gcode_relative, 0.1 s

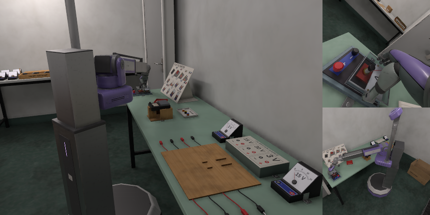R 726 500 53, 0 -1 -100, 47 88 -1, 93, tips 15 -13 121, 22 106 118, 4 103 123, -13 104 119, -28 97 101. Base. Camera -778 -1274 606, 67 68 -31, 71 -71 -4

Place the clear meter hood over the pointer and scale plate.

G91 G1 X0.0 Y0.0 Z0.0 A0.2 B0.1 C-0.9 S87.7
